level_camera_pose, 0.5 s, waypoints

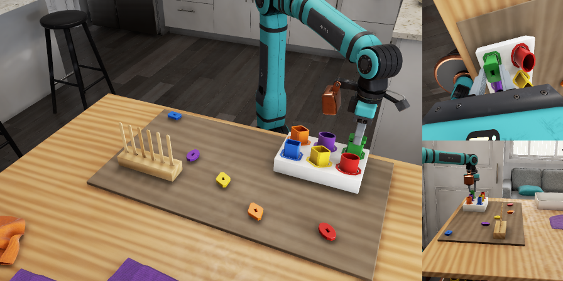R 389 663 907, -6 100 -4, -44 -6 -90, 29. Camera 1652, -2 59 81, 100 4 0
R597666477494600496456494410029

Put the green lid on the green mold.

R596667476499600500456500410000
